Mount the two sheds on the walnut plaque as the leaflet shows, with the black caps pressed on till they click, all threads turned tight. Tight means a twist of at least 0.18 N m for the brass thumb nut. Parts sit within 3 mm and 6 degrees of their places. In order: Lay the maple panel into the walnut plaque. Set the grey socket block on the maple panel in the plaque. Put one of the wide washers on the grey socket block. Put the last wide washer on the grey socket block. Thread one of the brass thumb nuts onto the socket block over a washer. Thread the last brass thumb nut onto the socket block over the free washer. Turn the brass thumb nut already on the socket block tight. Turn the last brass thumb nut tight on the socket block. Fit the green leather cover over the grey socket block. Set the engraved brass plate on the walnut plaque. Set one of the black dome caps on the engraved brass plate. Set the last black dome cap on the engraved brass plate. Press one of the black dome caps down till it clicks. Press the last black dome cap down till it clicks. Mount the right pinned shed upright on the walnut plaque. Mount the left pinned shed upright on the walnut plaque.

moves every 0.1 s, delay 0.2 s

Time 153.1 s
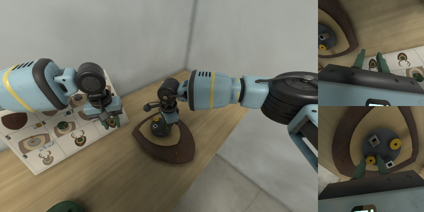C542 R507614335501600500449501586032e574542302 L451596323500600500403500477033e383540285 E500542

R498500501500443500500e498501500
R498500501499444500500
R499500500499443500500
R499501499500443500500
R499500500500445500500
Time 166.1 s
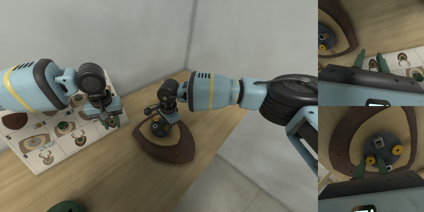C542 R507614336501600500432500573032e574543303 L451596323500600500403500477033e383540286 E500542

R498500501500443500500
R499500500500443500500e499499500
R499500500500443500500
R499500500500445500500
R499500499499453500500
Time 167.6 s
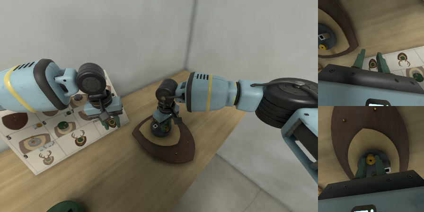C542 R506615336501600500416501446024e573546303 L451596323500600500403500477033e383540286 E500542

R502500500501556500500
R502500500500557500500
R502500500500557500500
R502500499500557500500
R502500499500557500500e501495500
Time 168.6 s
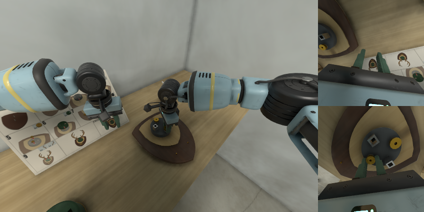C542 R507614335500600500502500600024e575543302 L451596323500600500403500477033e383540285 E500542

R500500498500557499500e500493499
R500500498500557499500
R499500498500558499500
R499500498500558499500
R499500499500556500500
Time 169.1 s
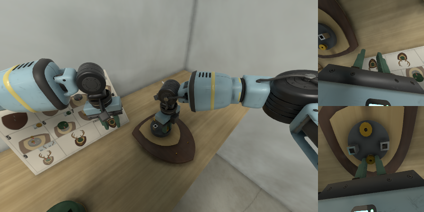C542 R507614334500600500583500556024e574541302 L451596323500600500403500477033e383540285 E500542

R499500499500557500500
R499500499500557499500e495493500
R499500500500557499500
R499500500500557499500
R499500501500557500500
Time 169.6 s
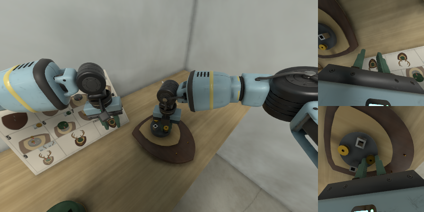C542 R506615334500600500590500457024e573538302 L451596323500600500403500477033e383540285 E500542

R499500501500557500500
R499500501500555499500
R500500501500547499500e495493500
R500500501500535500500
R500500500500520500500
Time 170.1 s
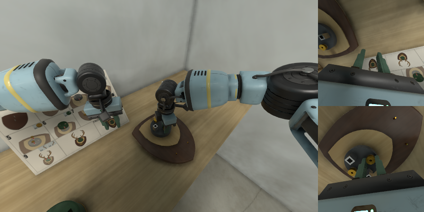C542 R505614335501600500513500401024e571536302 L451596323500600500403500477033e383540285 E500542

hold
hold
hold
R500500499500487500510
R500500499500472500508
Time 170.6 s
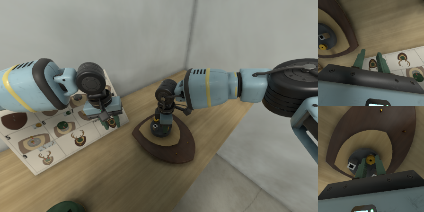C542 R505614335501600500496500400024e570535302 L451596323500600500403500477033e383540285 E500542

R501500499500457500500
R501500499500447500500
R501500498500443500500
R501500498500442500500
R502500499500442500500e502502500
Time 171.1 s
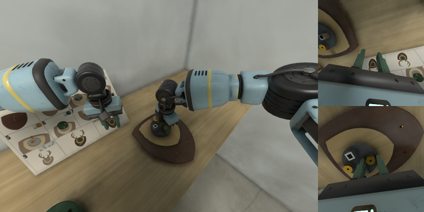C542 R506614334501600501568500427032e572538302 L451596323500600500403500477033e383540285 E500542

R502500499500442500500
R502500500500442500500
R502501500499442500500
R502500501499442500500
R501500501500442500500e502502500
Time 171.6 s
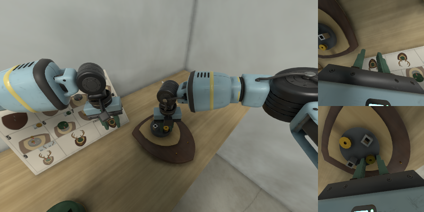C542 R507615334500600500594500535032e574540302 L451596323500600500403500477033e383540285 E500542

R501500501500442500500
R501500501500442500500
R501499502499442500500
R501500502499442500500e500502500
R500500502500441501500
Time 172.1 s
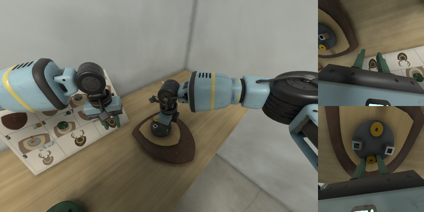C542 R507614335501600500514500599032e575542302 L451595323500600500403500477033e383540285 E500542

R499500502500441501500
R499500502500441500500
R499500502500442500500
R498500501500442500500e497500500
R498501501500441500500
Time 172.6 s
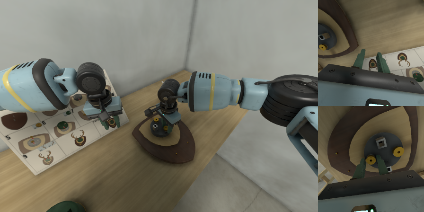C542 R507614336500600500419500559032e575544302 L451596323500600500403500477033e383540285 E500542

R498500501500442500500
R498501500499442500500
R498499500500442500500
R498500499500443500500
R499500499500452500500e498498501
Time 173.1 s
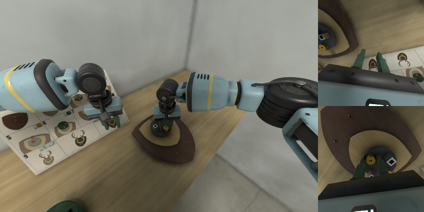C542 R506615336501600500406501467032e573546303 L451596323500600500403500477033e383540286 E500542

R499500499500464500500
R499500499500480500500
hold
hold
hold
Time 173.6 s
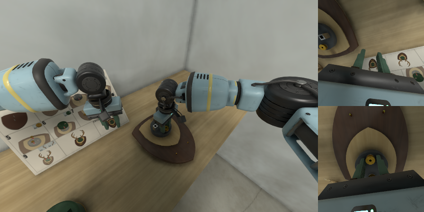C542 R506614335501600500437501422032e573545303 L451596323500600500403500477033e383540285 E500542

R501500501500513500482
R501500501500528500500
R501500501500542500500
R501500501500551500500
R501500500500556500500
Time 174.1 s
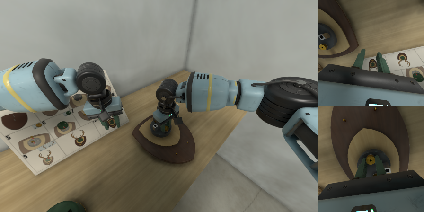C542 R506614336501600500413501450024e573545303 L451596323500600500403500477033e383540285 E500542

R502500500500557499500
R502500500500557499500e499495500
R502500500500557500500
R501500500501556500500
R501500499500556499500
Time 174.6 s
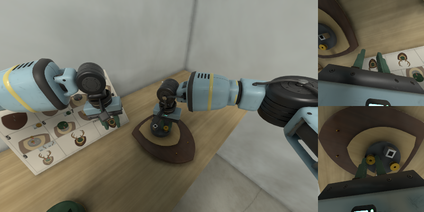C542 R507615336500600499413501550024e574544303 L451596323500600500403500477033e383540286 E500542

R501500499500557500500
R501500499500558500500e500495500
R501499499500557499500
R501499499500557499500
R500499499500558500500
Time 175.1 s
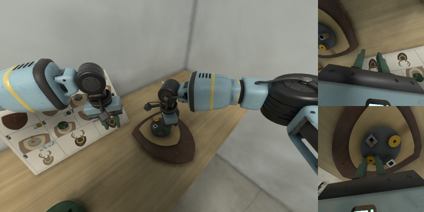C542 R507615335500600500500500600024e574542302 L451596323500600500403500477033e383540286 E500542

R500499499501558500500
R500499499501557499500
R500499499500557499500e497493500
R499499499500558500500
R499499500500557500500
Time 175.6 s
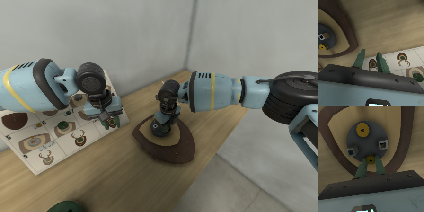C542 R507615334500600500592500540024e574541302 L451596323500600500403500477033e383540285 E500542

R499499500500556499500
R499499500500557499500
R499499500500557499500
R500499501500557499500e495493500
R500499501500558499500
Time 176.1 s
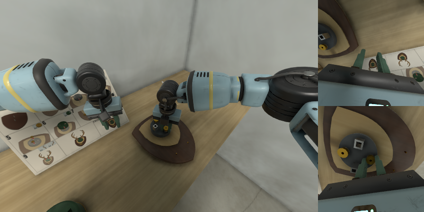C542 R506615334500600500586500449024e573539302 L451596323500600500403500477033e383540285 E500542

R500499501500556499500
R500499501500546499500
R500499500500536499500
R500499500500521500500
R500500500500508500500
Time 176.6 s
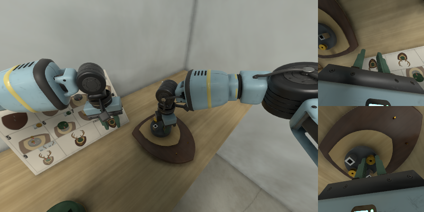C542 R506615335501600500515500401025e571537302 L451596323500600500403500477033e383540285 E500542

hold
hold
R500500499500500500510
R500500499500500500509
hold
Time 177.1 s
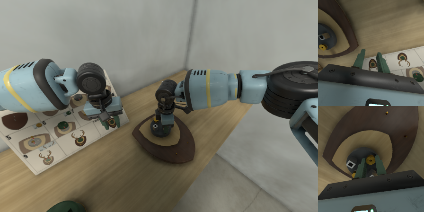C542 R506615335501600500508500400031e571537302 L451596323500600500403500477033e383540285 E500542

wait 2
R500499500
R500498500
R500493500
R500487501500499500500
R499479503502494501500
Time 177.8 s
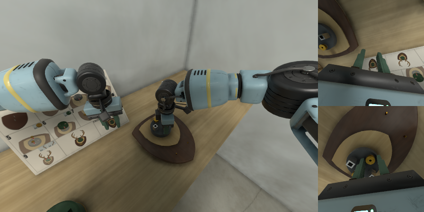C542 R506614335501600500508500400034e571536302 L451596323500600500403500477033e383540286 E500542

R497473505503487503500
R495470507505478504500
R493472509508471504500
R493480510509468504500
R493487510508470504500e507496498
